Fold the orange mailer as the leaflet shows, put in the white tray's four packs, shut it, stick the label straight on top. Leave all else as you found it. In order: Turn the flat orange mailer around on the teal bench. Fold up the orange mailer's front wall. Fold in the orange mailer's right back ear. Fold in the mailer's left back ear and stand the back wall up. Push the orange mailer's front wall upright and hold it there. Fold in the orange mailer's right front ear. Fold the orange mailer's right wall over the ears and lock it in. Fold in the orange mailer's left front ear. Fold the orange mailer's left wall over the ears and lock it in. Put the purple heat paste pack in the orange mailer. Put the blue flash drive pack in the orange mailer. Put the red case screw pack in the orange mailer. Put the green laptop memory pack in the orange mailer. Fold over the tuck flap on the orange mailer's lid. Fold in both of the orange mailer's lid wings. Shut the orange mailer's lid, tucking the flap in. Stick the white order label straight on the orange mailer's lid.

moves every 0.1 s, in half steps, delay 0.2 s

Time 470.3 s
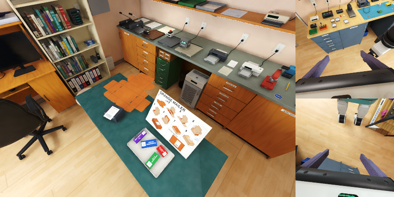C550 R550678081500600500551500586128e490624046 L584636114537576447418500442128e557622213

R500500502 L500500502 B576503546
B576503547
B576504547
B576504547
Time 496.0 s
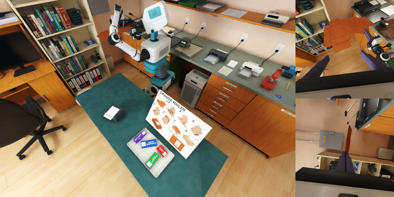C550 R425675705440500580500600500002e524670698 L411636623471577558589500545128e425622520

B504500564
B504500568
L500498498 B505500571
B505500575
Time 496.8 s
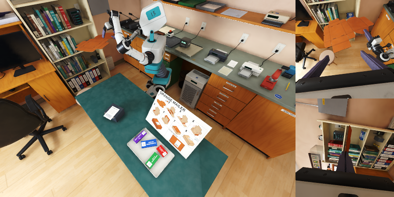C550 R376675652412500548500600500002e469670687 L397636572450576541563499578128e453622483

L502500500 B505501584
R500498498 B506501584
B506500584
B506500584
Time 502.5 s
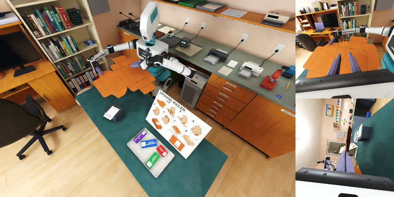C550 R394679475567500425500600500002e389681589 L464654473423544546551500586030e581660452

R476526506491500509500 L490556525500498500500
R467534510487500511500 L488572531
R467538510485500513500 L486578535500498500500
R467540508485500515500 L486580535500498500500
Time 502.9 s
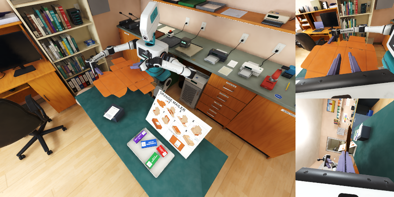C550 R389685477568500427492599492002e390684585 L462666478422544545550500587030e583664452

R474542506489502513500 L488582533e514510505
R480546505493502510500 L490584529500498500500e508514503
R486550505497502508500 L493582522e506520500
R494552502504502506500 L495588512e504516500
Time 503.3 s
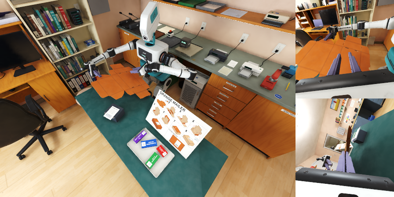C550 R383693478568501426482597484002e393687578 L459681484422544544549500587030e585667453

R498548500506502504500 L498588506
R500538500504500502500 L500586502
R500528500504500502500 L500580500
R500520500 L500570500
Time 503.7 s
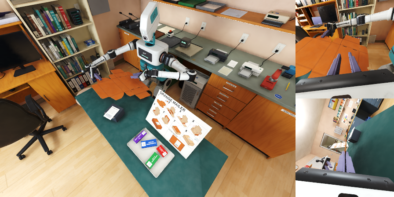C550 R382703479567504426478596486002e394690576 L458700487421544544549500587030e586672453

R500510500502500502500 L500554500
R500504500 L500538498
L500520498
hold
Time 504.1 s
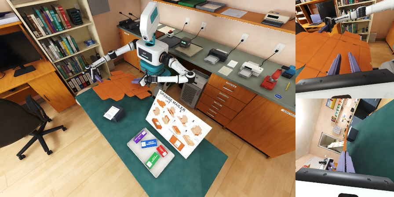C550 R382707479567507426476596487002e395690575 L458714487422544544549500587030e585675452

hold
L502500500
L500502500
L498510498
L496520496
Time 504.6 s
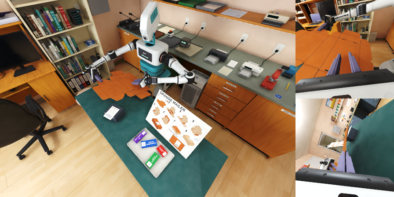C550 R382707479567507426476596487002e395690575 L458716487422544544549500587030e585675452

R500500500496502504500 L492530493
R502500502493502512500 L492536493
R504500506489502517500 L494538496
R507500509486502523500 L496538496
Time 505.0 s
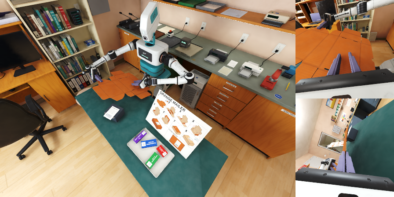C550 R382707479566507425474595486002e393691579 L457721486422544544549500587030e583677451

R510500507484502523500 L498532498
R510498507487500521500 L502526498
R506498504489500515500 L502520498
R504496502493500510500
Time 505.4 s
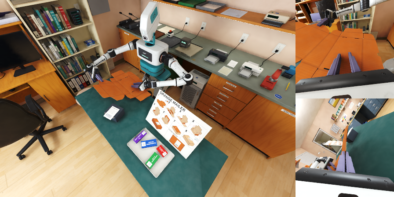C550 R383707480563511423457587477002e390691589 L456726485421543543549501587030e582679451

R502498500498500506500
hold
hold
R507484509489498507500
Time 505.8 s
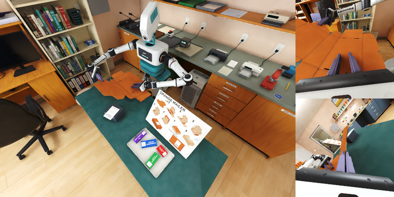C550 R384707481561512422450583474002e390691592 L456727485421543543548501587030e582679451

R517468517479496517500
R526460526470494522500
R532456530464490526500e495500540
R540456537460488529500
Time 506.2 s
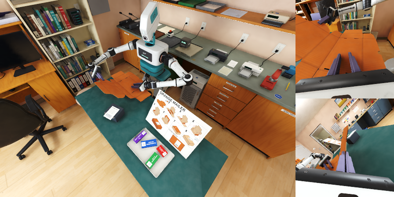C550 R387703483561509422444575465002e389692598 L456727485421543543548501587030e582679451

R547458541460488533500
R553464548459488537500
R559468552459488539500
R561478554459492541500
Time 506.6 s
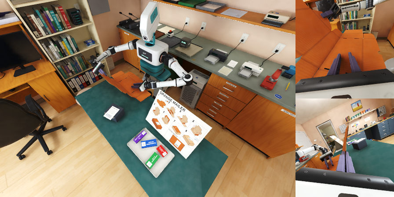C550 R395694492565502424432545442002e389693610 L456727485421543543548501587030e582679451

R563486554461494542500 L502510502500500498500
R562496556463496540500
R562506556463496538500e518500569 L502508500
R560518556463496538500
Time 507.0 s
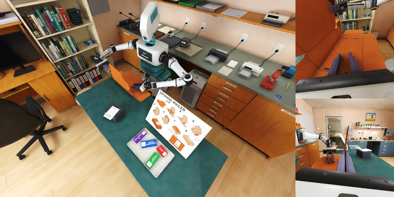C550 R410689505567500426426497433002e391694625 L456727485421543544548500588030e582679451

R556528556466496536500
R553538552468498534500
R547546547468498534500
R536548538474496530500
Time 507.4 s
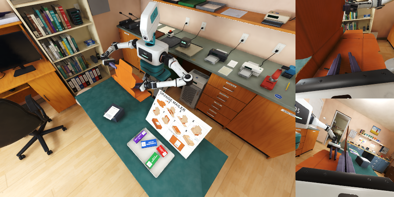C550 R423692517567500426433458439002e396694639 L456727485421543544548500588030e582679451

R524546530480498523500
R511536517489498513500
R500524506498500506500
hold
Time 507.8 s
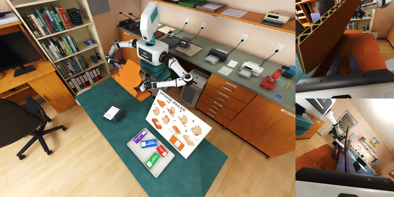C550 R430698523568499427443436448002e400694646 L456727485421543544548501588030e582679451

R490508493506500496500
R473492478519500483500
R454472461534500468500
R438464444543502457500
